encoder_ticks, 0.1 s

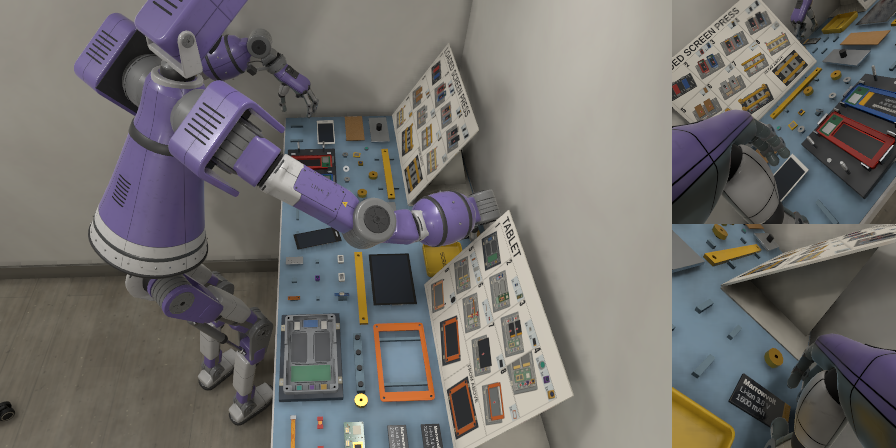R joints 55 52 -24 50 91 -58 -80, 542 -484 26, 17 -13 -98, 70 71 3, 23, tips 17 21 106, 17 73 107, 6 43 75, -10 40 66. L joints 55 39 -33 106 66 -77 -21, 481 130 122, 0 1 -100, -50 86 1, 64, tips 15 -7 125, 24 -86 125, 7 -86 125, -10 -40 66. Torso joints 476. Base. Camera -406 -934 1112, 48 48 -74, 71 -70 0
2672,2637,1776,2612,3082,1383,1134,23,17,21,106,17,73,107,6,43,75,-10,40,66,2671,2495,1675,3253,2798,1174,1812,64,15,-7,125,24,-86,125,7,-86,125,-10,-40,66,476,0,0,2048

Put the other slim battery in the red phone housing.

2668,2628,1776,2602,3081,1391,1125,23,17,20,106,17,73,107,6,43,75,-10,40,66,2671,2494,1675,3252,2798,1174,1812,64,15,-7,125,24,-86,125,7,-86,125,-10,-41,65,476,0,0,2048
